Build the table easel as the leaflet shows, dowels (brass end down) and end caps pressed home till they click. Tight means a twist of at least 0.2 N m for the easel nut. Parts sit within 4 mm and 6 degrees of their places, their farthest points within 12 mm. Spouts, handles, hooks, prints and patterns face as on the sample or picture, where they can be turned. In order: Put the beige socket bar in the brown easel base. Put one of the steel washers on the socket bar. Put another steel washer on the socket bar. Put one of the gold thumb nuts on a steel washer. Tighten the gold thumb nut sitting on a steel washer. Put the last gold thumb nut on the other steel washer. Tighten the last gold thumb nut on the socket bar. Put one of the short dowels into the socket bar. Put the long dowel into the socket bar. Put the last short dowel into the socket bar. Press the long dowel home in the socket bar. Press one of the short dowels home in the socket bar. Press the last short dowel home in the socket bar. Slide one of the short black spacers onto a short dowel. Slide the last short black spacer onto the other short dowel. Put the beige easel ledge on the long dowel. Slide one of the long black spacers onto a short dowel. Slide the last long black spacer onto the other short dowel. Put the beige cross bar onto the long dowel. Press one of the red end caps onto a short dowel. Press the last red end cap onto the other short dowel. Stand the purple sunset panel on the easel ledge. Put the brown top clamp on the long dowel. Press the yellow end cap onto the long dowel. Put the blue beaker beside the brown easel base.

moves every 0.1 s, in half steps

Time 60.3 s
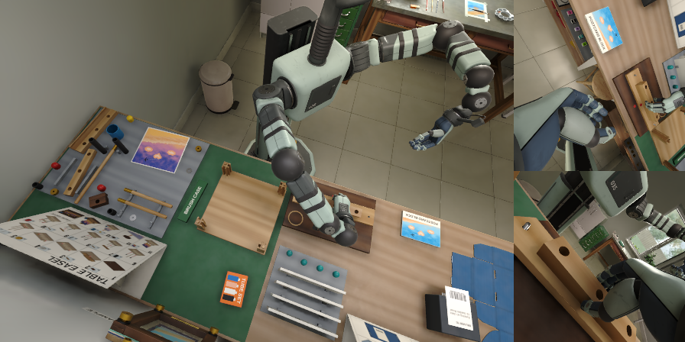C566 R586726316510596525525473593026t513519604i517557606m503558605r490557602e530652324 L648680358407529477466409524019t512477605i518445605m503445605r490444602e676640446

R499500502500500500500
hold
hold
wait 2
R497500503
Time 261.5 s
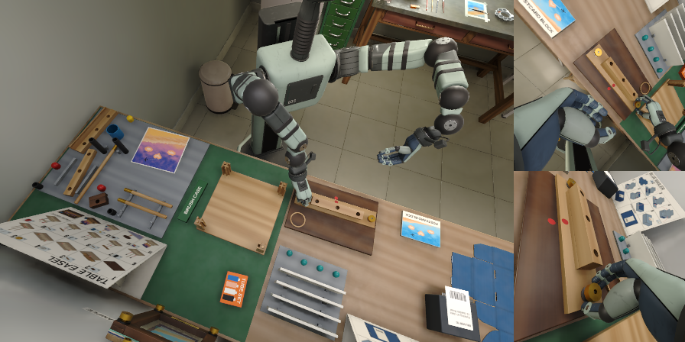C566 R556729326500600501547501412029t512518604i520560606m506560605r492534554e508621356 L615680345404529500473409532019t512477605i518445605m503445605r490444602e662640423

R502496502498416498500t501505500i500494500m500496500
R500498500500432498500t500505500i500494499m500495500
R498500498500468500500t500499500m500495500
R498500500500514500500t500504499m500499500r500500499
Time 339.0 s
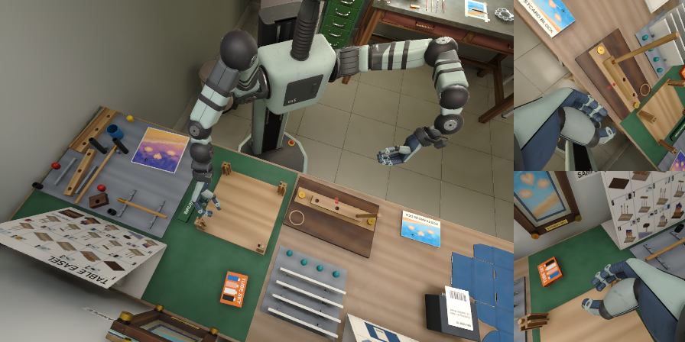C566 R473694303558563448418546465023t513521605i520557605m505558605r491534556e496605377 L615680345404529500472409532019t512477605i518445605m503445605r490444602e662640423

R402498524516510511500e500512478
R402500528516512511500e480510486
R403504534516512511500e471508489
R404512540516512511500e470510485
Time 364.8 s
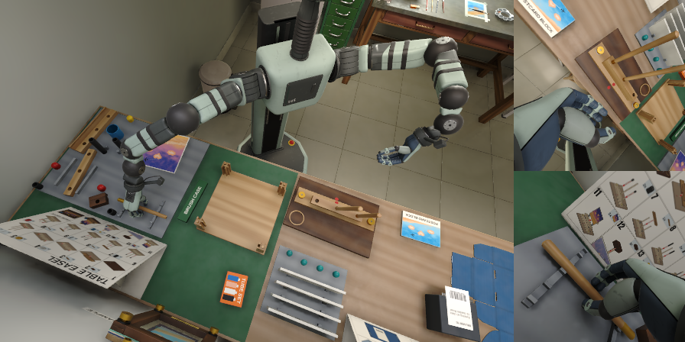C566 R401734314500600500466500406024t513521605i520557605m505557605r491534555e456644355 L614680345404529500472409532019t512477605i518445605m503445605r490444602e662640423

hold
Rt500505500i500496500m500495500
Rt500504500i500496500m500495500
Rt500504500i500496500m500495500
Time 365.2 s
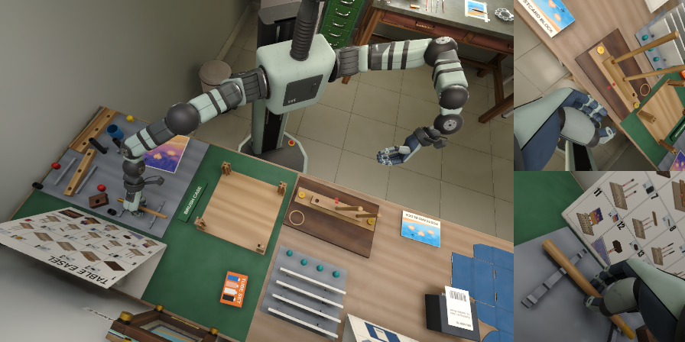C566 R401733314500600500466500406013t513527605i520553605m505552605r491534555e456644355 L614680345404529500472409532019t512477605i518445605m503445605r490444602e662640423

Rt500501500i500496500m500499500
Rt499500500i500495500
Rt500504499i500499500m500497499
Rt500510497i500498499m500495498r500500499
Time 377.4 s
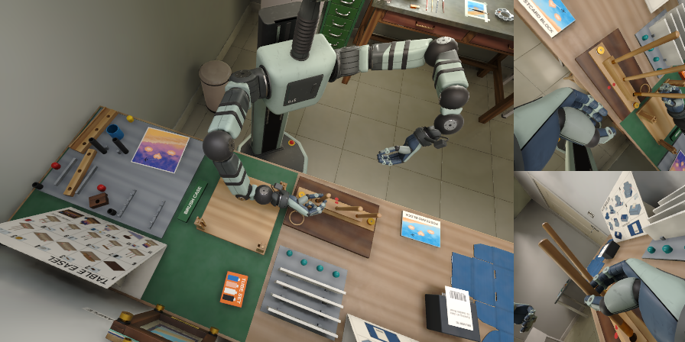C566 R566699313591481537540518410009t513528605i520549605m506549606r491536547e481655340 L614680345404529500472409532019t512477605i518445605m503445605r490444602e662639423

R501508504502500502500
R501508504502500500500
R501508506
R499510506
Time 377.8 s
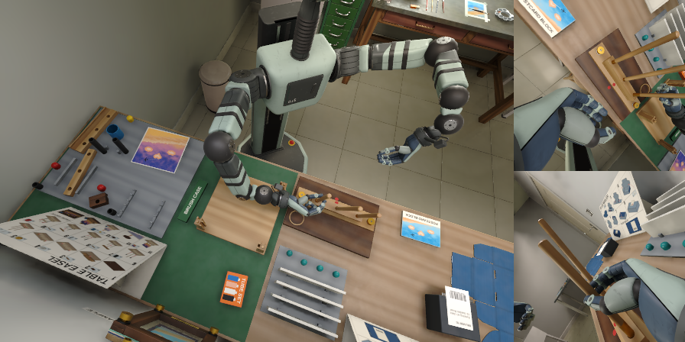C566 R566701314591482537541520411009t513527605i520549605m506549605r491536547e481656340 L615680345404529500472409532019t512477605i518445605m503445605r490444602e662639423

R499510504
R499508504
R501508506
R501510506
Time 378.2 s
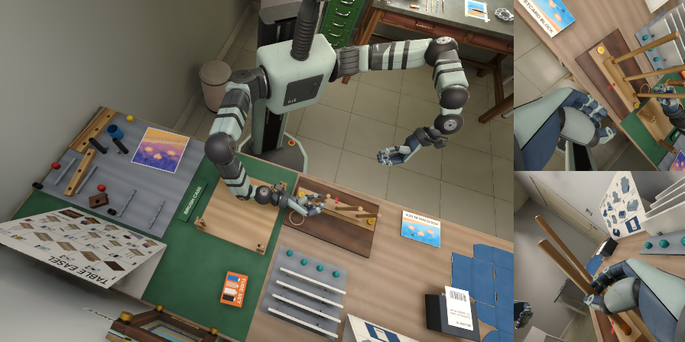C566 R566702314591481537541520411009t513527605i520549605m506549605r491536547e482658339 L614680345404529500472409532019t512477605i518445605m503445605r490444602e662639423

R499510504
R498496500
hold
hold
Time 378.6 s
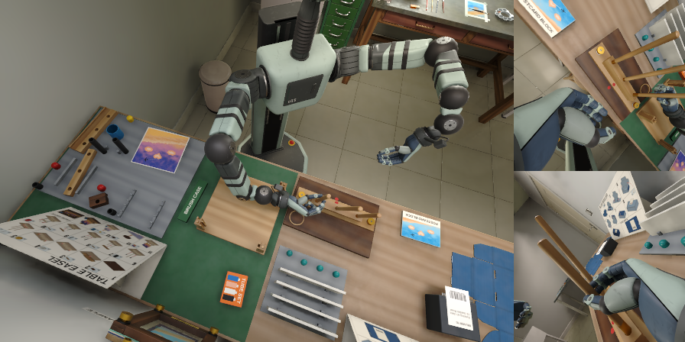C566 R566702314591482537541520411009t514527605i520549605m506549605r491536547e482658339 L614680345404529500472409532019t512477605i518445605m503445605r490444602e662639423

hold
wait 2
Rt500520492i499492496m499490495
Rt501524490i498490496m499488494
Rt501525490i498489496m499487494
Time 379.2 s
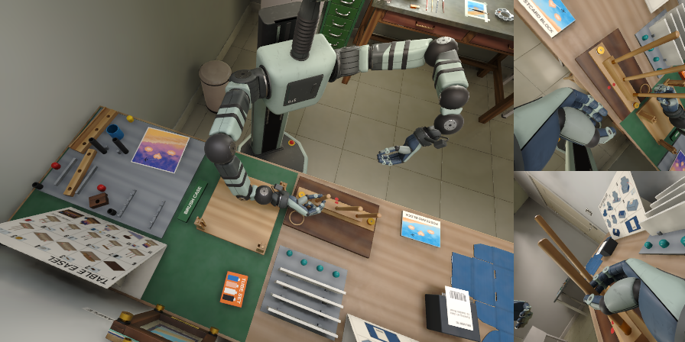C566 R566702314591482537541520411008t514528605i520549605m506549605r491536547e482658339 L614680345404529500472409532019t512477605i518445605m504445605r490444602e662639423

R498500502502500500500
R498502502
R497504504
R499506504
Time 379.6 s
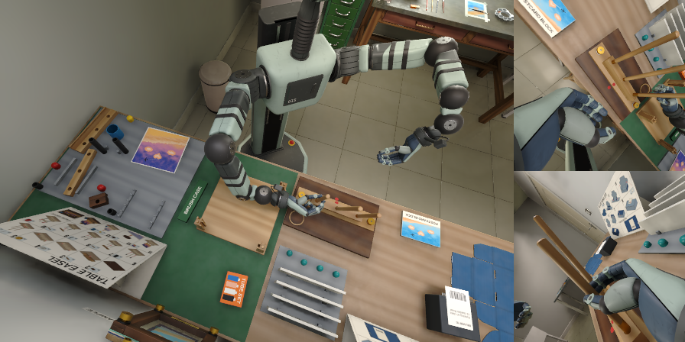C566 R566703314591481537541521411008t514528605i520549605m507549605r491536547e481658339 L614680345404529500472409532019t512477605i518445605m503445605r490444602e662639423

R501510504
R501512506
R501514506
R501516506
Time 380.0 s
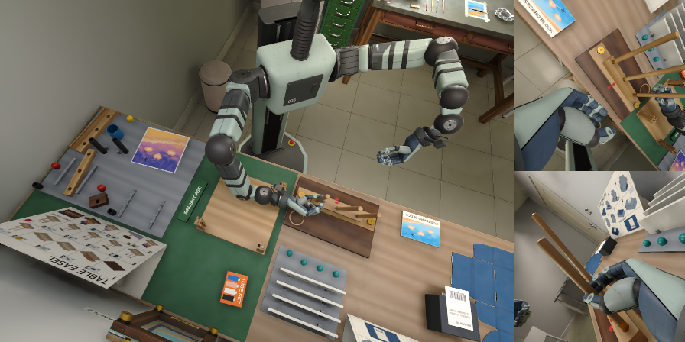C566 R566705315591481537541520411008t515528605i520549605m507549606r491536547e482659339 L614680345404529500472409532019t512477605i518445605m503445605r490444602e662639423

hold
R499508504
hold
hold
R500498502500500500500m497486493
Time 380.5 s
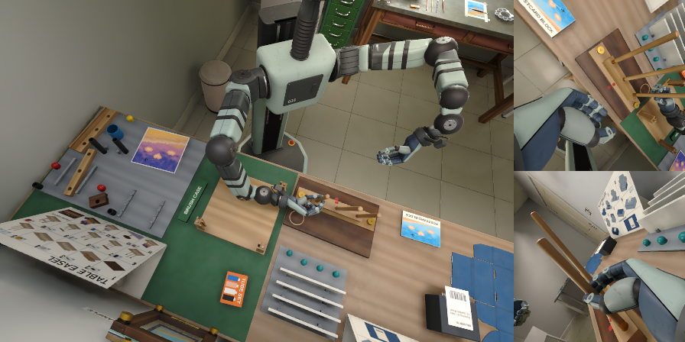C566 R567705315591481537541520411008t515528605i520549605m507549606r491536547e482660339 L614680345404529500472409532019t512477605i518445605m503445605r490444602e662639423

hold
R500500502
hold
R500498502
hold
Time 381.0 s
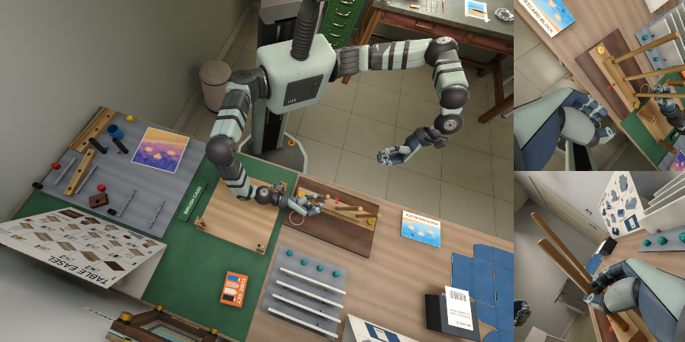C566 R567705315591481537541520411008t514528605i520549605m506549606r491536547e482660339 L614680345404529500472409532019t512477605i518445605m503445605r490444602e662639423

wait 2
Rt500523490i498490496m498487494
Rt500511496i499495498m499494497
Rt501500500i501500500m501500500
Rt500499500i500501500
Ri500501500m501501500
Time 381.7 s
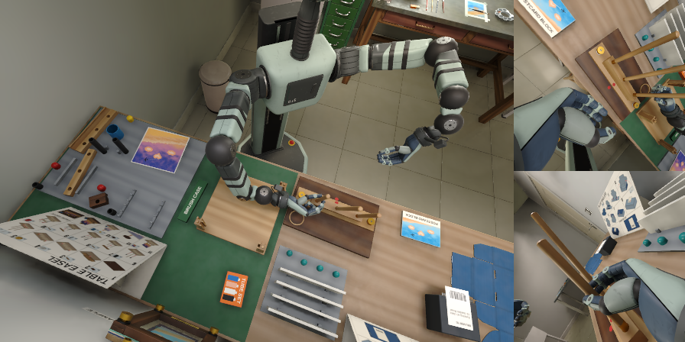C566 R567705315591481537541520411012t514526605i520550605m507550606r491536547e482660339 L614680345404529500472409532019t512477605i518445605m503445605r490444602e662639423

Rt500500499i499501500m500501500
Rt500499500i500502500m500502500
Rt500496500i500505500m500506500r500500501
Rt499492499i500508500m499508499r500499504
Rt499493499i500507500m499507499
Rt499496500i500505500r500499504
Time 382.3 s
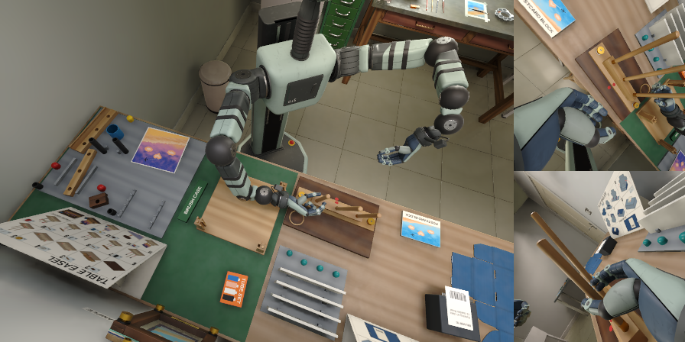C566 R567705315591481537541520411025t514520604i520557605m506558605r491536550e482660339 L615680345404529500472409532019t512477605i518445605m503445605r490444602e662639423

Rt499499500r500499504
Rr500499504
R496502501r500499503
R490508500502500502500
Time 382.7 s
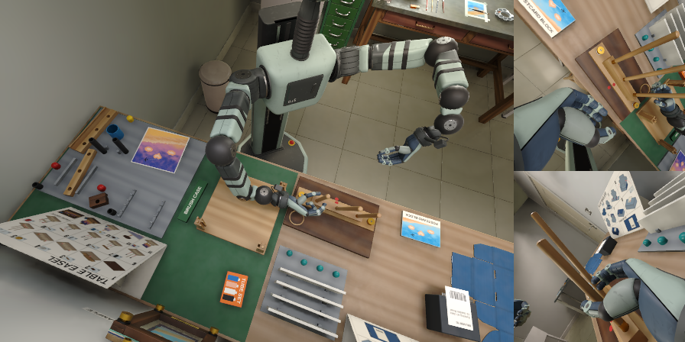C566 R567705315591481537541520411028t513519604i520560605m505559605r492534554e482660339 L615680345404529500472409532019t512477605i518445605m503445605r490444602e662639423

R482510497
R475508494e473514505
R469506491e464518508
R465504490
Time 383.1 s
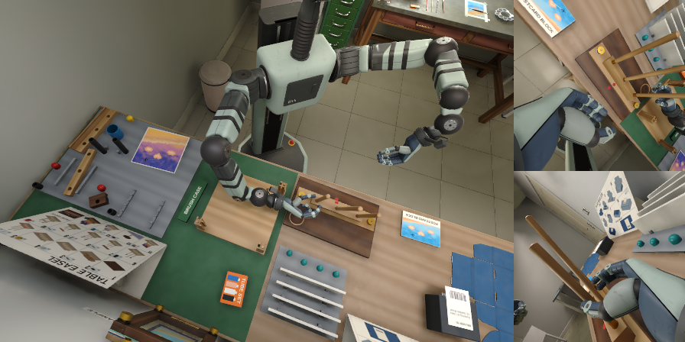C566 R562707313591481537540521411028t513519604i520560605m505559605r492534555e477662340 L615680345404529500473409532019t512477605i518445605m503445605r490444602e662640423

R473504491
R481502495
R490502498
hold
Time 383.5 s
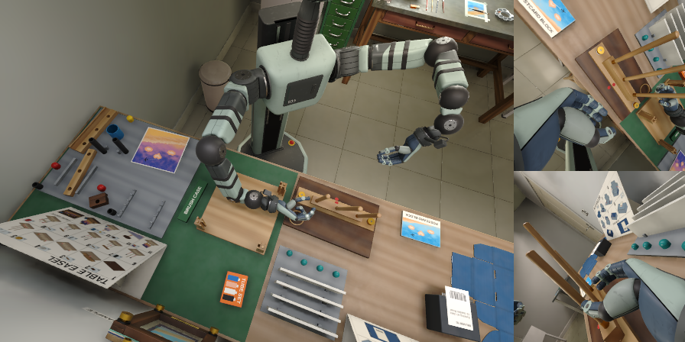C566 R557708311591481537540521411028t513519604i520560605m505559605r492534555e474663341 L614680345404529500472409532019t512477605i518445605m504445605r490444602e662640423

hold
hold
Rt505502500i500505500m500501501
Rt526515497i501517500m500510502r500499507
Rt541532486i502542491m500538501r499509531
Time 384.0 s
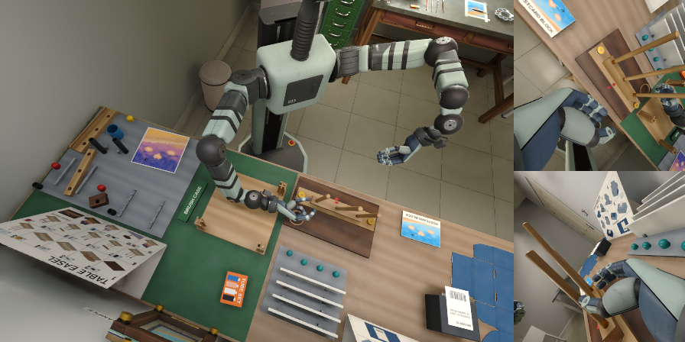C566 R557708311591481537540521411030t527525604i521570606m506565607r492533559e474663341 L614680345404529500472409532019t512477605i518445605m504445605r490444602e662640423

Rt539547472i502550481m499555491r496546545
Rt516553463i501540480m498556480r494582524
Rt493544468i500520486m498535479r495577501
Rt489525482i500508493m499510492
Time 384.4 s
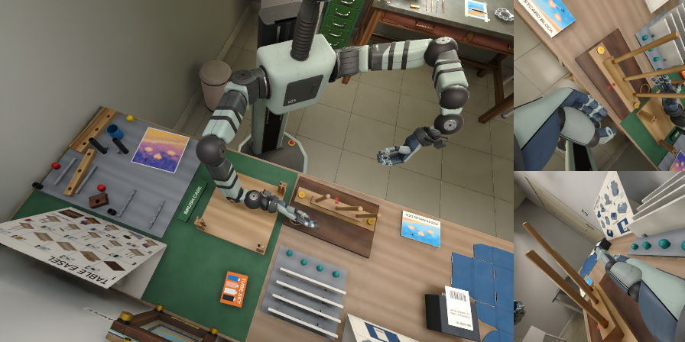C566 R557708311591481537540521411026t554582566i522616586m504625590r486611592e474663341 L614680345404529500472409532019t512477605i518445605m504445605r490444602e662640423

Rt492509494i500497502m499500500r499515489
Rt499495506i498460515m500478514r500497502
Rt497485514i496426498m500432510r503453515
Rt489476519i495427468m501413477r506419493
